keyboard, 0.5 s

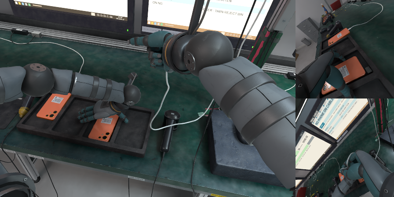R -8 213 425, -82 26 52, 57 41 71, 0, tips 16 40 124, 17 56 126, 6 45 63, -10 43 56, -22 42 51. L -110 602 547, 6 98 20, 98 -2 -19, 96, tips 13 29 115, 21 -94 125, 4 -153 102, -18 -145 98, -39 -125 83. Camera 1409, 5 66 75, 100 -8 0

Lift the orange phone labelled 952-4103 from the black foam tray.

L> d3 r1 index 0 8 2
